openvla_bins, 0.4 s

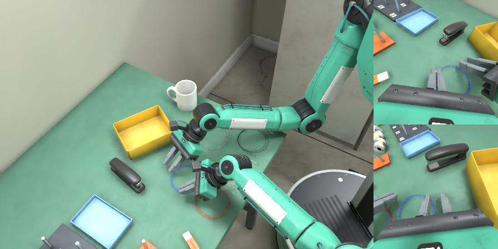R -56 134 1215, -56 76 33, -54 -64 55, 24. L -9 202 1138, -69 41 60, 8 -78 62, 1. Camera 1053, -6 -63 -78

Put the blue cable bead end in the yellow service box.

127 135 137 128 130 130 32 128 128 128 128 128 128 0
